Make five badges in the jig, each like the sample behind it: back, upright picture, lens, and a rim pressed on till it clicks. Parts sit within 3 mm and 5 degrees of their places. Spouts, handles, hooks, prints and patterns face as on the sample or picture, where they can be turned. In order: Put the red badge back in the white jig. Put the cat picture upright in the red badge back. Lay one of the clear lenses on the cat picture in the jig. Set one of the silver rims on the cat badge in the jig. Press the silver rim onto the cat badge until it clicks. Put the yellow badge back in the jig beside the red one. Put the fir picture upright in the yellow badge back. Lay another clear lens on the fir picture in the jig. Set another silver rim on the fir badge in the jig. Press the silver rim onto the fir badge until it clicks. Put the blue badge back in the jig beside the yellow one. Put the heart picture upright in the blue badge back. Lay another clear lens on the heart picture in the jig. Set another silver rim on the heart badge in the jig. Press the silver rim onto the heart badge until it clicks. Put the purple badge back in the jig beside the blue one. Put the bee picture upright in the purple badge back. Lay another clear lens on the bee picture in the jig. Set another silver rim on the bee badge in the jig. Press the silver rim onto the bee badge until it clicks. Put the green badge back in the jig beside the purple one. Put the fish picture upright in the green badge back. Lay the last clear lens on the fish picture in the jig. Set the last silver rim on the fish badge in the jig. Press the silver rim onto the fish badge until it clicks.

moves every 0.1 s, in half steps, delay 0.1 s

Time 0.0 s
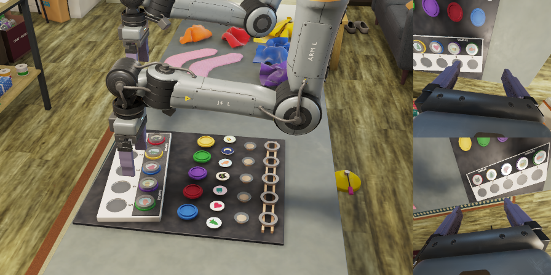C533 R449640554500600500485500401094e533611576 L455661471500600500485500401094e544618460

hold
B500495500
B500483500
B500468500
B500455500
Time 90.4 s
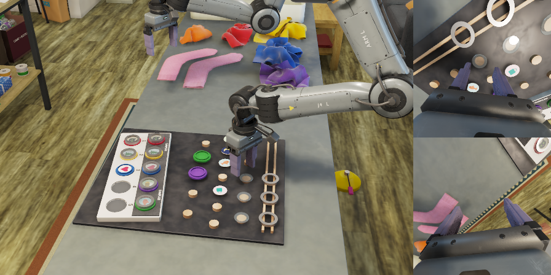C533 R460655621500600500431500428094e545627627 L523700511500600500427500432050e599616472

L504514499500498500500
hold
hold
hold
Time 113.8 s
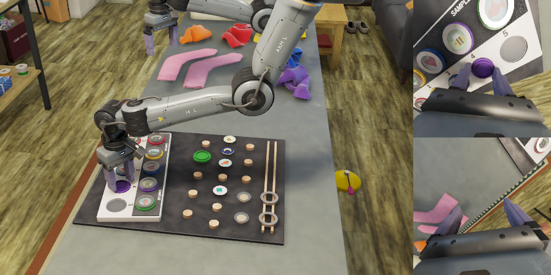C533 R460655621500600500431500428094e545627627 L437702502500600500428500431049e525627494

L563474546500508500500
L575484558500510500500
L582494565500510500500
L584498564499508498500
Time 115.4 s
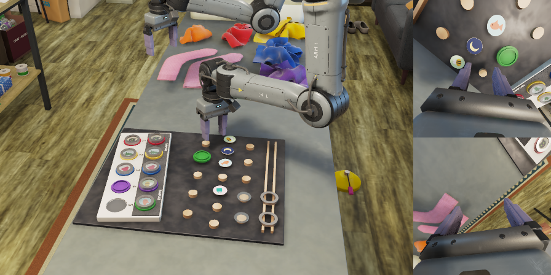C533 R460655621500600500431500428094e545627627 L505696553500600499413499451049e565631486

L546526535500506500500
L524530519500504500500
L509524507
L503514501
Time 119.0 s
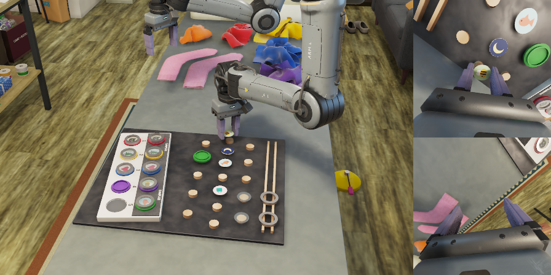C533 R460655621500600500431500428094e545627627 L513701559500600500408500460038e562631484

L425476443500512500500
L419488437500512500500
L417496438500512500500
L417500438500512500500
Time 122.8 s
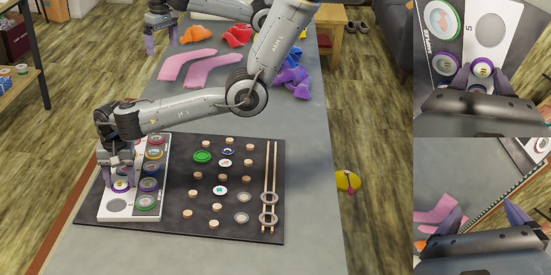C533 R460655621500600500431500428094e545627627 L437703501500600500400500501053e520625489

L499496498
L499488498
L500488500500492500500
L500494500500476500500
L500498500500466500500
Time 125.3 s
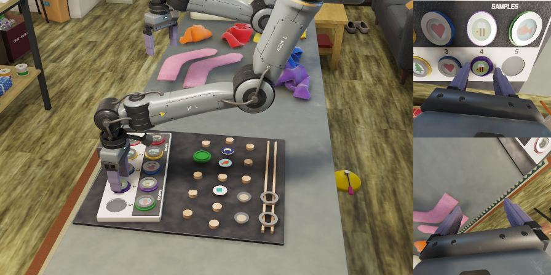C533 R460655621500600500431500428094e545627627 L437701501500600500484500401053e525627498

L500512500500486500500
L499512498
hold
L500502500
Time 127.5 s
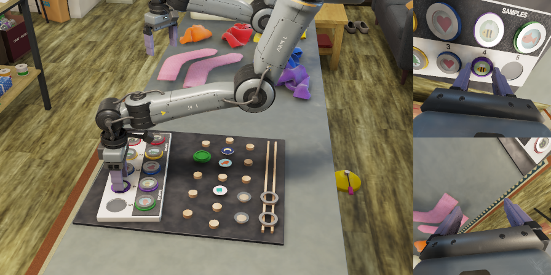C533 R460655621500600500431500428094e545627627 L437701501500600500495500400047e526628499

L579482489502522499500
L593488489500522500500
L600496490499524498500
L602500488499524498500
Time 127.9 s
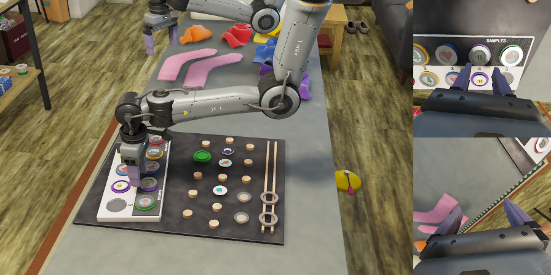C533 R460655621500600500431500428094e545627627 L453696499500600500480500402047e543632497

L600500489500522500500
L600500489500522500500
L602502488500522500500
L602502488500522500500
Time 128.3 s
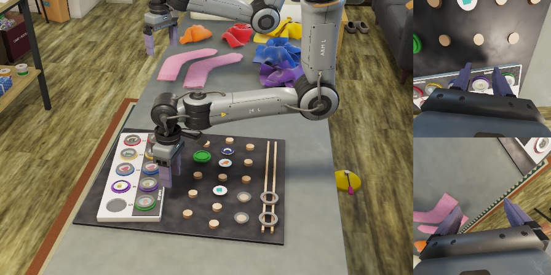C533 R460655621500600500431500428094e545627627 L475696496500600500463500407047e566632497

L600500489499524498500
L600500489499524498500
L600502489500522500500
L600506489502522499500
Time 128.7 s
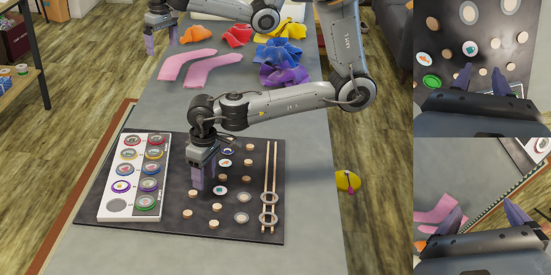C533 R460655621500600500431500428094e545627627 L497696494500600500447500415047e587626499

L592512489502522499500
L580518491500522500500
L557524493500518500500e541472484
L532528495500514500500e518486485
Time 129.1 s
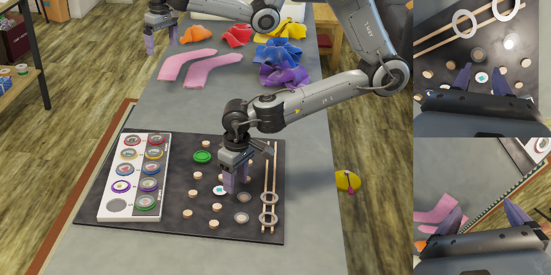C533 R460655621500600500431500428094e545627627 L518698492500600500433500426047e603617500

L512524498e504496488
L504514499e499502492
Le497502497
hold
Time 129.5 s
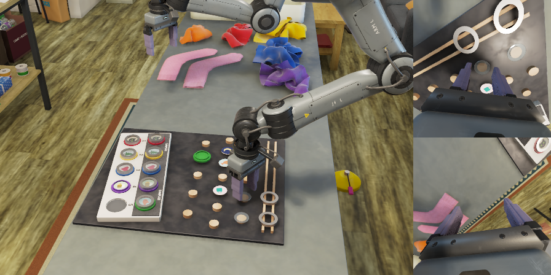C533 R460655621500600500431500428094e545627627 L522703491500600500429500430047e606615497

L498500501
hold
L500502500
L500510500
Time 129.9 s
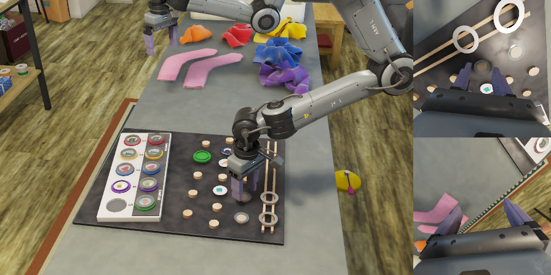C533 R460655621500600500431500428094e545627627 L522703491500600500429500430047e606616497

L500518500
L500516500
L500510500
hold
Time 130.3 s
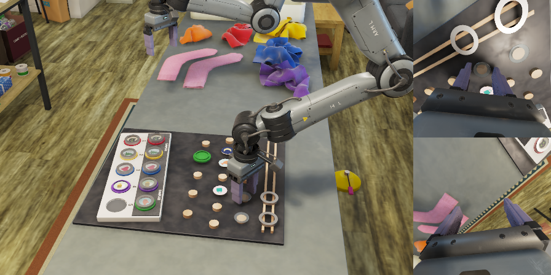C533 R460655621500600500431500428094e545627627 L522706491500600500429500430047e605616495

hold
L500500500500500500489
hold
hold
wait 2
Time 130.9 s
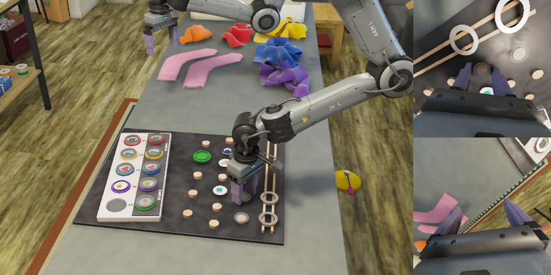C533 R460655621500600500431500428094e545627627 L522707491500600500429500430042e605616495

hold
L500500500499500498497
hold
hold
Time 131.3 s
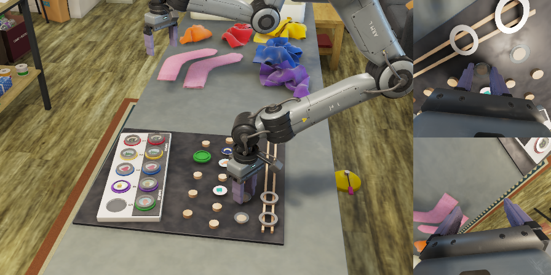C533 R460655621500600500431500428094e545627627 L522707491500600500429500430037e605616495

hold
L500488500
L496474501
L480464503
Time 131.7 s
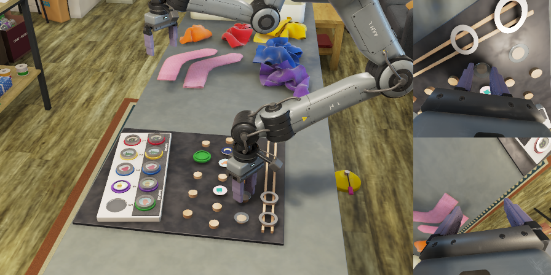C533 R460655621500600500431500428094e545627627 L522706491500600500429500430037e605616495

L458458506
L427464510
L408478511
L398488510
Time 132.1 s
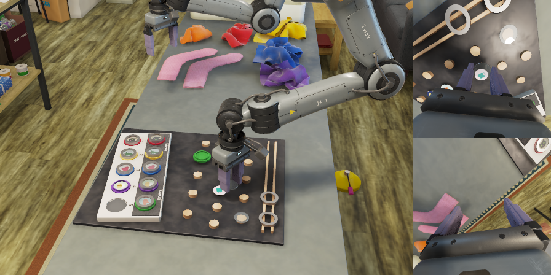C533 R460655621500600500431500428094e545627627 L510697493500600500429500430037e599620499

L398494512
L396498513
L398500512
L398500512
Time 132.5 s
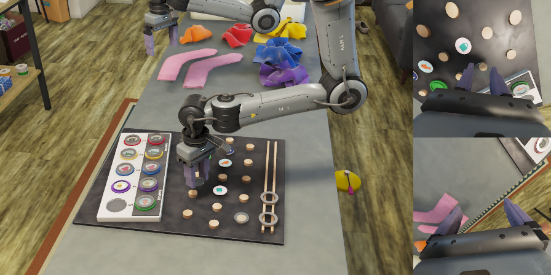C533 R460655621500600500431500428094e545627627 L487696495501600500429500430037e579629499

L398500512
L396500513
L396500513
L398500512
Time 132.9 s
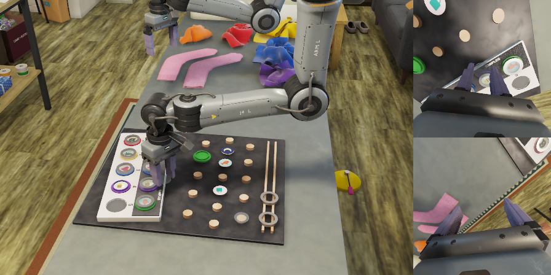C533 R460655621500600500431500428094e545627627 L465696498501600500429501430037e557632497

L400502511
L405510512
L417516510
L443522507
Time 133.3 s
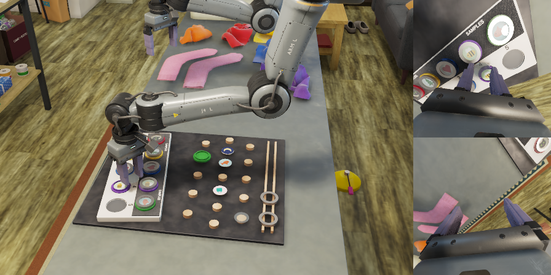C533 R459655621500600500431500428094e545627627 L443698500501600500429501430037e534630496

L470526504
L488524502
L496514501
L500506500
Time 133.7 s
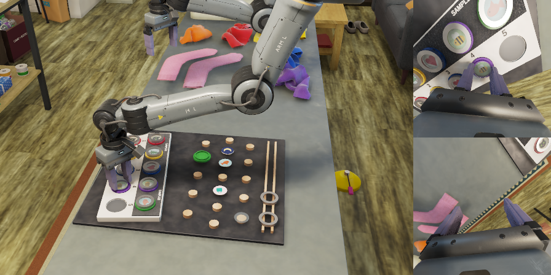C533 R460655621500600500431500428094e545627627 L437703501501600500429500430037e524627495

hold
hold
hold
L500500500501500502510
hold
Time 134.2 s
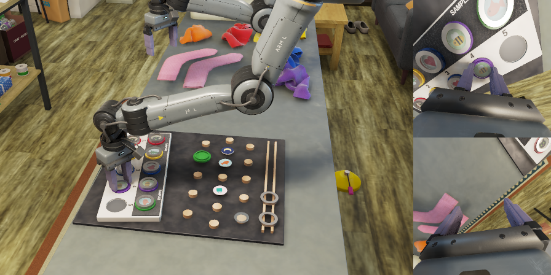C533 R460655621500600500431500428094e545627627 L437703501500600500429500430037e524627495

hold
hold
hold
hold
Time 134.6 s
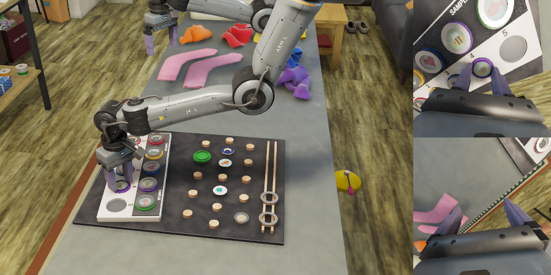C533 R460655621500600500431500428094e545627627 L437703501500600500429500430047e525627495

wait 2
L502488499
L508476499500500500511
L531472498
L557474493
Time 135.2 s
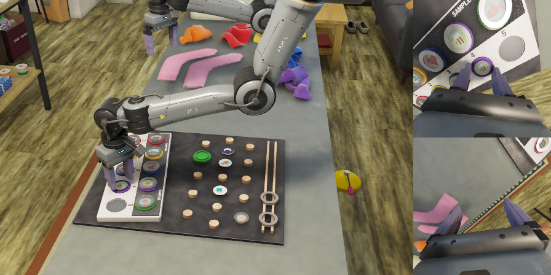C533 R460655621500600500431500428094e545627627 L438700501500600500429500430047e526627495

L583482488
L597490487
L606496489
L607500486
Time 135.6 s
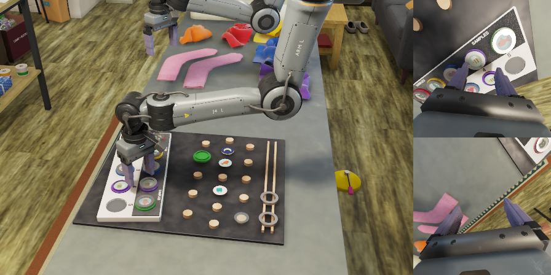C533 R460655621500600500431500428094e545627627 L454696499499600500429500430058e544632496

L605502487
L605500487
L605500487
L605502487
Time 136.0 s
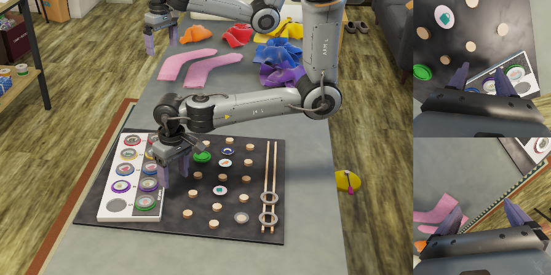C533 R460655621500600500431500428094e545627627 L477696496499600500429500430058e567632498

L605502487
L605500487
L605500487
L605502487
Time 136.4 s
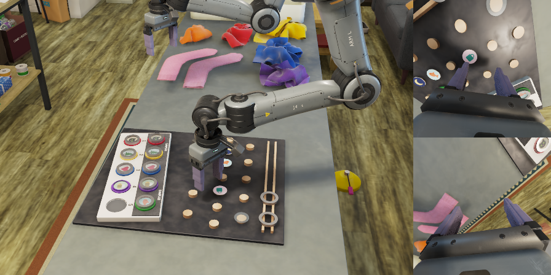C533 R460655621500600500431500428094e545627627 L501696493499600500429500430058e589625500

L604502487
L603502485
L597508487
L587514489
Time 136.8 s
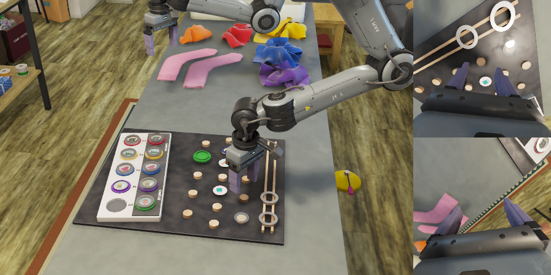C533 R460655621500600500431500428094e545627627 L524696490500600500429500430058e609613501

L561520494
L537524496
L516520499e507494477
L504514501e500500481
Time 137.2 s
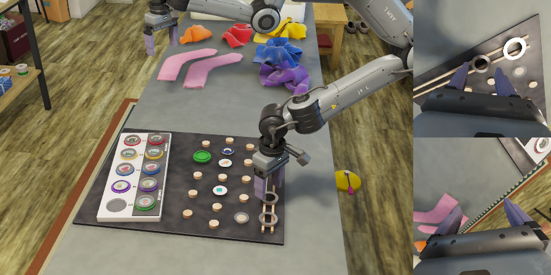C533 R460655621500600500431500428094e545627627 L538700488500600500429500430058e618605498

Le497502492
hold
hold
hold
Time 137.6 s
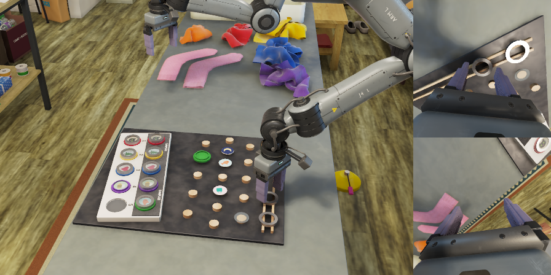C533 R460655621500600500431500428094e545627627 L539702488500600500429500430058e618605495

L500512500
L500522500
L499518498
L500508500
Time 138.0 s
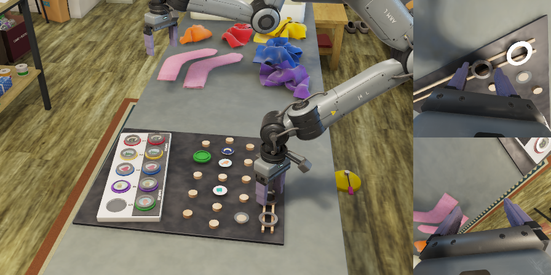C533 R460655621500600500431500428094e545627627 L539705488500600500429500430058e617605494

hold
hold
L500500500499500498479
hold
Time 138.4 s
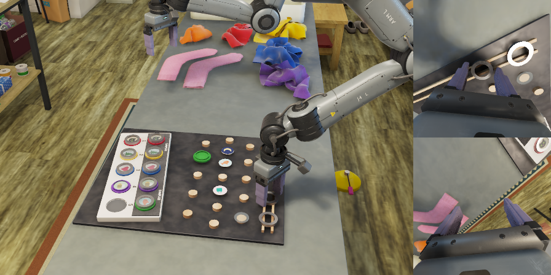C533 R460655621500600500431500428094e545627627 L539706488500600500429500430058e617606494

L500500500500500500500
hold
hold
hold
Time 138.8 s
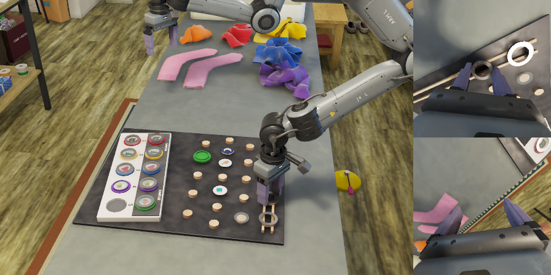C533 R460655621500600500431500428094e545627627 L539706488500600500429500430047e617606494

hold
hold
L500488500
L494476500
L476466504
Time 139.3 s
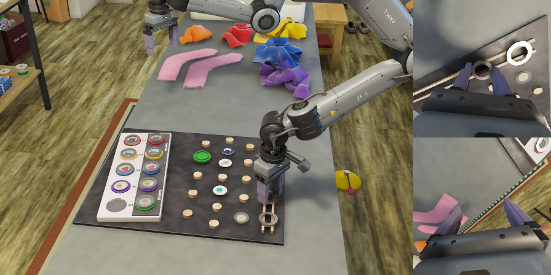C533 R460655621500600500431500428094e545627627 L539704488500600500429500430047e617606494

L451462506
L421468511
L401480513
L395490513
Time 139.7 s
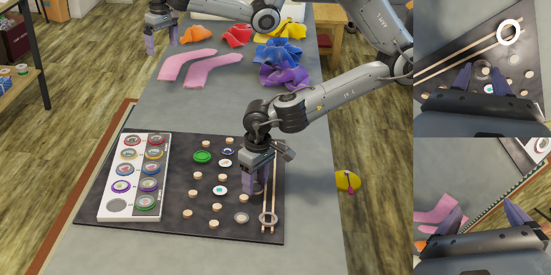C533 R460655621500600500431500428094e545627627 L526697490500600500429500430047e612611499

L395496513
L395500513
L392500512
L392500512
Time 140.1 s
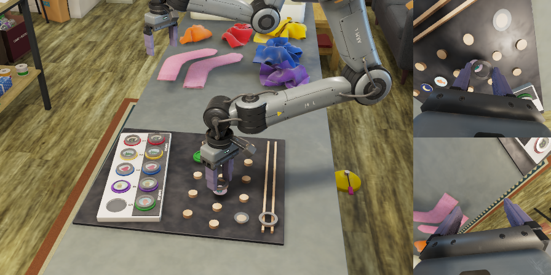C533 R460655621500600500431500428094e545627627 L505696493500600500429500430047e592624500

L395500513
L395500513
L395498513
L393498514
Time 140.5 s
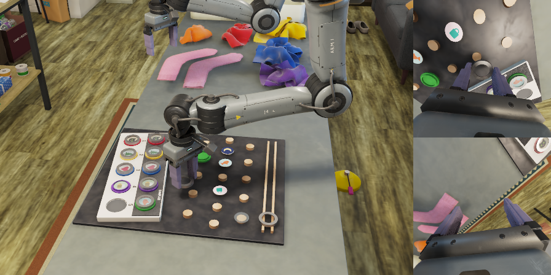C533 R460655621500600500431500428094e545627627 L482696496501600500429500430047e570631498

L395500513
L395500513
L395502513
L400506511
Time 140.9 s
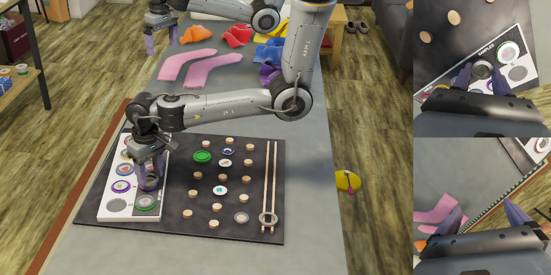C533 R460655621500600500431500428094e545627627 L455696499501600500429500430047e547632497

L412510509
L437516509
L461520505
L484520501
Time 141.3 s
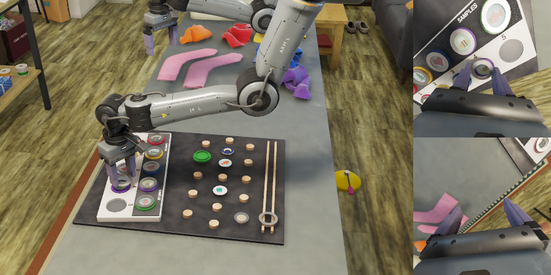C533 R459654621500600500431500428094e545627627 L439698501501600500429500430047e527628495

L494512502
L501506502
hold
hold
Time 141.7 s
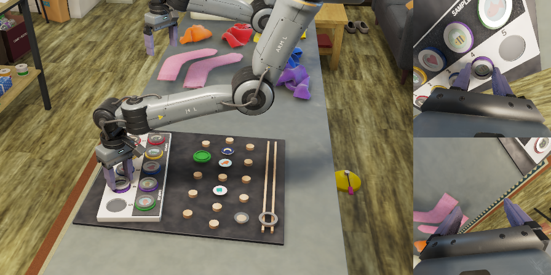C533 R460655621500600500431500428094e545627627 L437701501500600500429500430047e524627495

hold
L500504500
L500508500
L500510500
L500508500
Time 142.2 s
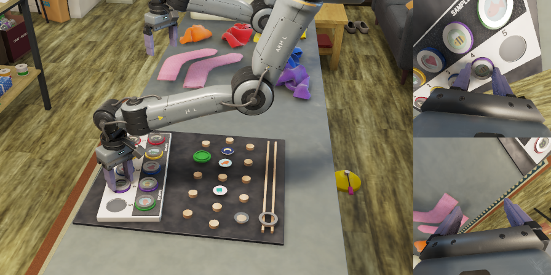C533 R460655621500600500431500428094e545627627 L437702501500600500429500430047e524627495

L500504500
hold
hold
L500502500500500500510
L500502500500500500507
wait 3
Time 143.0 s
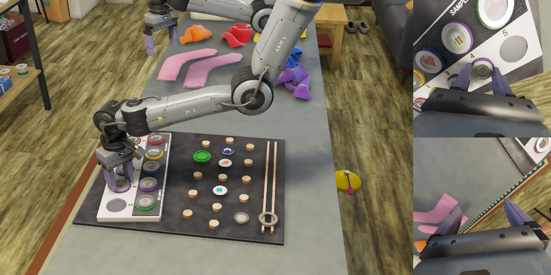C533 R460655621500600500431500428094e545627627 L437703501500600500429500430048e524627494

hold
L500496500
L499486498
L502486499
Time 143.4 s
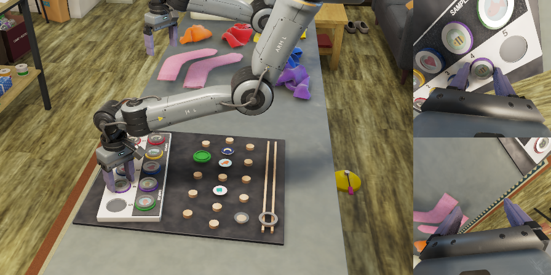C533 R460655621500600500431500428094e545627627 L437703501500600500429500430054e524627494

L500494500
hold
hold
L500500500500500500481
hold
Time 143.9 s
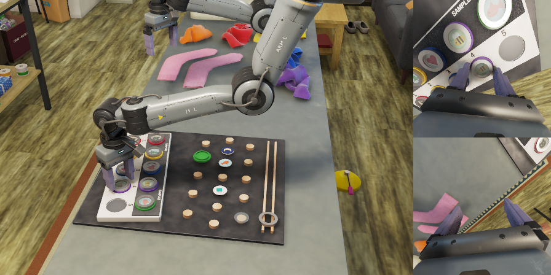C533 R460655621500600500431500428094e545627627 L437701501500600500429500430054e524627495

hold
hold
hold
hold
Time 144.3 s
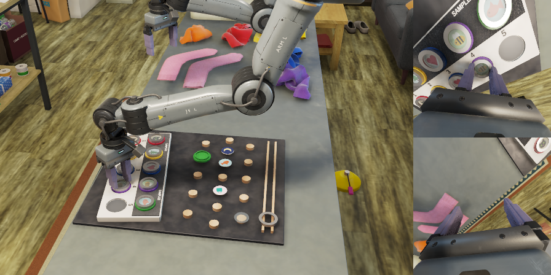C533 R460655621500600500431500428094e545627627 L437701501500600500429500430035e524627495

hold
L500504500
L502508499
L506514500
L510518499
L515526499
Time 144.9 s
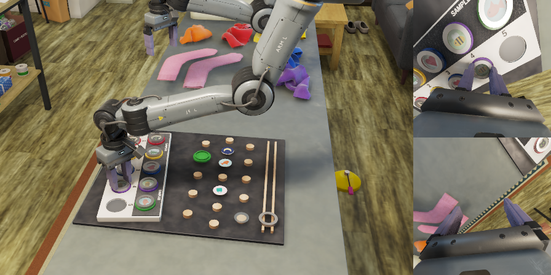C533 R459655621500600500431500428094e545627627 L437702501500600500429500430035e525627495

L519534500
hold
L519534500
hold
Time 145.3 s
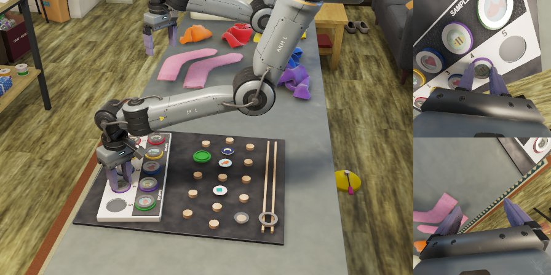C533 R459655621500600500431500428094e545627627 L437703501499600500429499430035e526627494

hold
L522538501
L523540500
L523540500
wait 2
L511518500
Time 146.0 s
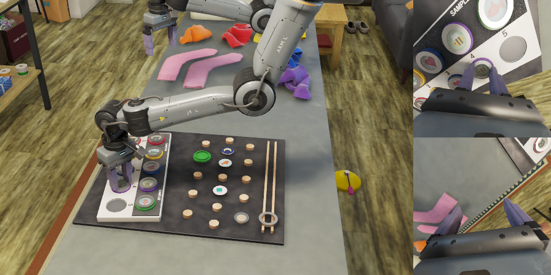C533 R459654621500600500431500428094e545627627 L437703501499600500429499430035e526627494

L503498501
L501486502
L504476505500500500516
L522472516
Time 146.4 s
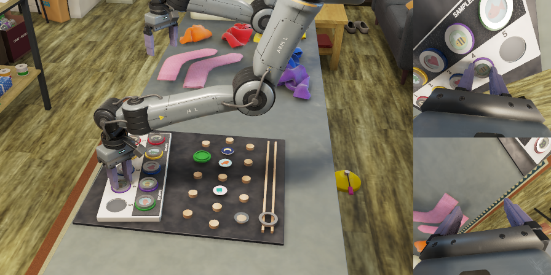C533 R460655621500600500431500428094e545627627 L438701501500600500429500430035e525627495

L548478530
L571486545
L582492552
L587496555
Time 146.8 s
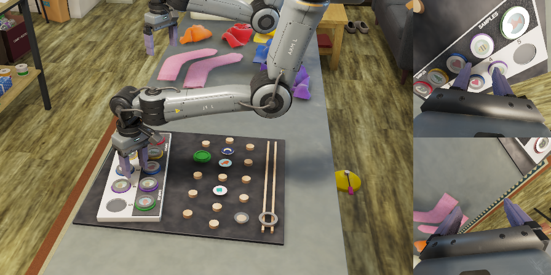C533 R460654621500600500431500428094e545627627 L447696507500600500429500430048e536630497

L587500555
L587502555
L587502555
L587502555
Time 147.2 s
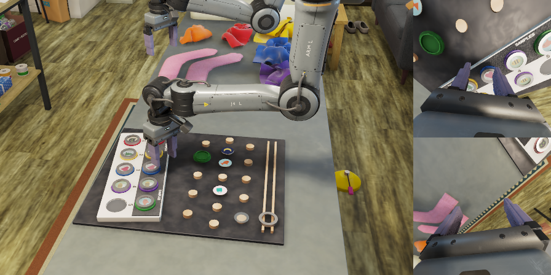C533 R460654621500600500431500428094e545627627 L469696521500600500429500430051e553632497

L587504555
L581508550
L573512545
L552516533
